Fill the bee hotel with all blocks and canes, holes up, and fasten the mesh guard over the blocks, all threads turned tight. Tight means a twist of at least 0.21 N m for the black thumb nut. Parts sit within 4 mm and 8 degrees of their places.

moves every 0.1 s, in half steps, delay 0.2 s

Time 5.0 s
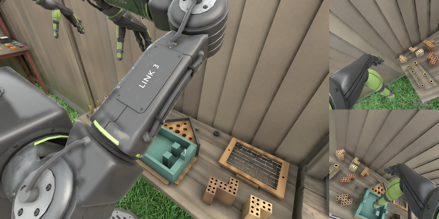C537 R469548391500600501560500580096t515488623i521606624m504606625r487607622l472604602e512516323 L389545443500600500440500420096t515512623i521394624m504394625r487393622l472396602e320530382

hold
hold
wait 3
Lr500504501
Li501500500m501500500r500524499l501512505
Li502500500m502500500r501558481l505543504
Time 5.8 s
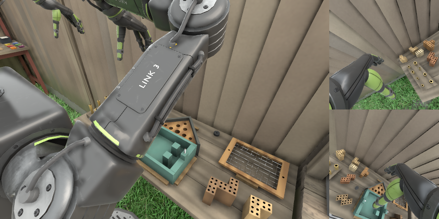C537 R469548391500600501560500580096t515488623i521606624m504606625r487607622l472604602e512516323 L389545443500600500440500420096t515512623i521394624m504394625r487396622l472396602e320530382

Li502500500r502560455l507563481
Lr502538451l505550456
Ll503523458
Lr501501488l501502477
Lr501500497l500499491
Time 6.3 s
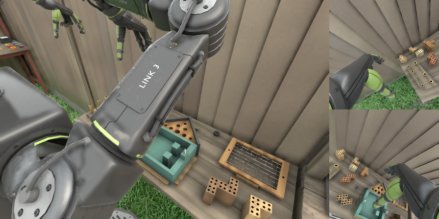C537 R469548391500600501560500580096t515488623i521606624m504606625r487607622l472604602e512516323 L389545443500600500440500420096t515512623i523394624m506394625r489460573l478463569e320530382

Lr501500498l500499496
L496500498r500500498l500499497
L490508503498502497500r500500496
L482518509495504496500e491526504
L474528515494506495500r500500498e491530504
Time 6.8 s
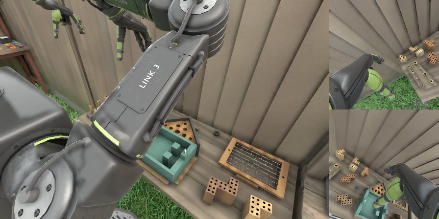C537 R469548391500600501560500580096t515488623i521606624m504606625r487607622l472604602e512516323 L387547444501600498439499421096t515512623i523394624m506394625r490460567l478461560e320531383

L470540520492508493500e489544508
L470552523491510492500e490558513
L473566525490514490500e494568519
L485580526489520488500e500576523
L499590526489526488500e510576527
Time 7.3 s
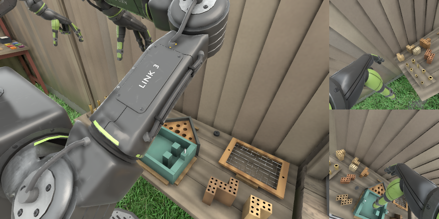C537 R469548391500600501560500580096t515488623i521606624m504606625r487607622l472604602e512516323 L380559450508599490432498427096t515512623i523394624m506394625r490460566l479461560e317545386

L518596521490532487500e519580533
L539602516492536489500e531582539
L561600512494540489500e546574545
L585596507499546488500e560566550
L602588499502550489500e574562552
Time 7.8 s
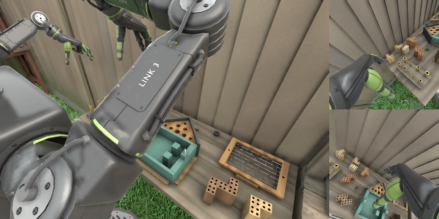C537 R469548391500600501560500580096t515488623i521606624m504606625r487607622l472604602e512516322 L388587456514596478412502452096t515512623i523394624m506394625r490460566l479461560e324566395

L614574492504554492500e584544552
L622564484508556494500e590532550
L623548478514554495500e592518546
L621536475516554495500e593504541
L611522475518550497500e592494536
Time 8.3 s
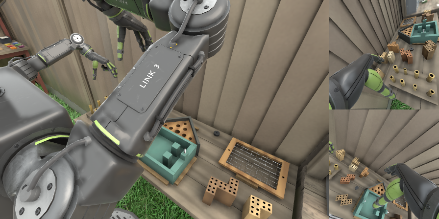C537 R469548391500600500560500580096t515488623i521606624m504606625r487607622l472604602e512516322 L420607453509597476400510502096t515512623i523394624m506394625r490460566l479461560e348577409

L601514475519548498500e589488529
L589506476520544500500e581482522
L578500477518538501500e575480517
L563496481517532502500e563478511
L548494484516528501500e550478507
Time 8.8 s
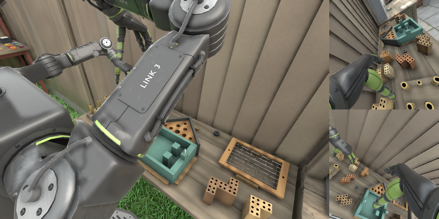C537 R469548391500600501560500580096t515488623i521606624m504606625r487607622l472604602e512516322 L446611448502600491411506546096t515512623i523394624m506394625r490460566l479461560e371574417

L535494487513520500500e536480505
L523494490507512500500
L511496494503506500500
hold
hold
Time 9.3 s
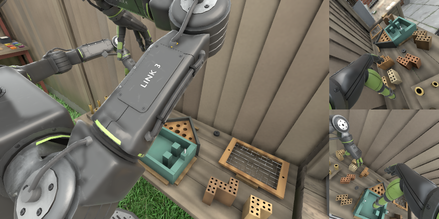C537 R469548391500600501560500580096t515488623i521606624m504606625r487607622l472604602e511516323 L455610446500600500421500561096t515512623i523394624m506394625r490460566l479461560e379569418

hold
hold
L501494494
L500494493
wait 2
R521508484e514492479 L516504491t500498501i501503501m500502500
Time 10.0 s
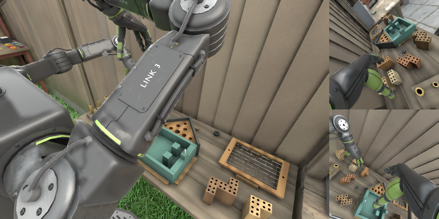C537 R469548391500600501560500580096t515488623i521606624m504606625r487607622l472604602e512516323 L455610445500600500421500561096t515512623i523394624m506394625r490460566l479461560e379569418

R544518472500498500500e536494458 L534512485t500488501i501513501m500512500
R569528456 L559522476500502500500t500489501i500513501
R587538446500496500500 L580532470t500494500i500505500m500510500
R594542442500496500500 L591538468t500498500i500499500m501500500
R594542442500496500500 L589538469502502499500t500492501i500503500m500503500r500499499l500500499
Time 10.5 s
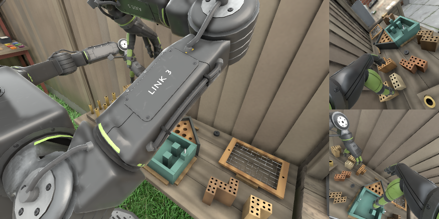C537 R485556381500600501558499581096t515488623i521606624m504606625r487607622l472604602e524518311 L469616440500600499421500561081t515502624i524406626m506406625r490460566l479461560e389572417

R591542442500496500500 L579534472t500497500i500502500m500502500r500499500l501500500
R589542442500496500500 L566528475t500493501i500502500m500504500r500500499l500500499
R590542443500496500500 L546518481t500502500m500501500r500500501l500500501
R591542442497494500500 L526510488
R591544442497494500500 L509502496m500499500
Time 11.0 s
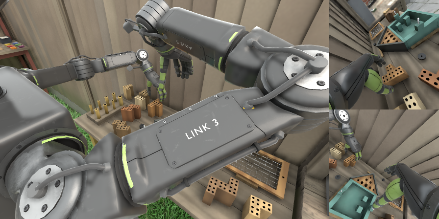C537 R508567368499600501556499583096t515488623i521606624m504606625r487607622l472604602e541532287 L487624434500600500422500562073t515496625i524408626m506409625r490460566l479461559e407575412

R591544445500496500500 L500498497500502500500
R591542445500496500500
R590542443499494498500
R590544443499494498500 Lr500500499
R591544445500496500500
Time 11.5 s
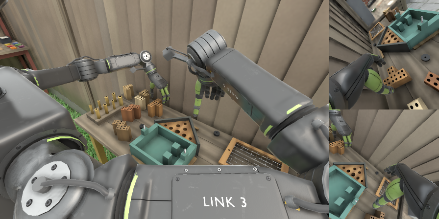C537 R534580352500600500551500586096t515488623i521606624m504606625r487607622l472604602e545548259 L489625434500600500422500563076t515499625i524408626m506408625r490460567l478461560e409575411

R591542445500496500500
R588542444500496500500
R588542444499496498500
R587542446499496498500
R582544449502496499500
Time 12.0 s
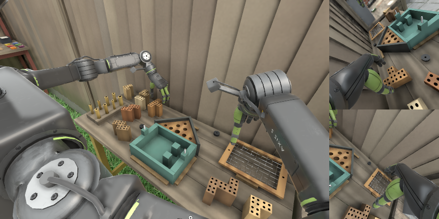C537 R560592336499600500547500588096t515488623i521606624m504606625r487607622l472604602e540556241 L489625434500600500422500563076t515499625i524408626m506408625r490460566l478461560e409575411

R571542455
R543534473499498498500
R514524489
R499512498
hold
